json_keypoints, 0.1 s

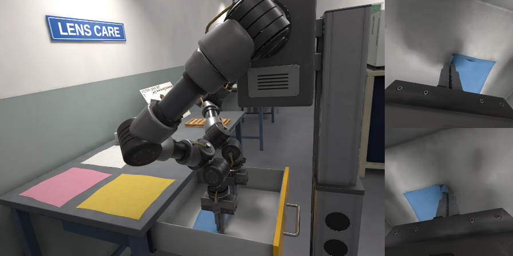R 222 -76 717, 0 0 -100, -100 2 0, 2. L 226 112 716, 0 0 -100, 100 -2 0, 3. Base. Camera -13 806 1288, 39 -88 -28, -92 -37 -10
{"right": {"points": [222.4, -76.3, 837.4, 233.4, -76.5, 717.4, 211.1, -76.0, 717.4]}, "left": {"points": [226.3, 112.3, 836.5, 237.8, 111.8, 716.5, 215.2, 112.3, 716.4]}, "base": [0.0, 0.0, 0.000]}

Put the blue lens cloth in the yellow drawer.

{"right": {"points": [221.5, -76.6, 837.3, 249.0, -77.3, 717.3, 193.6, -75.9, 717.4]}, "left": {"points": [225.7, 112.4, 836.4, 253.7, 111.5, 716.4, 198.0, 112.7, 716.3]}, "base": [0.2, 0.0, 0.000]}
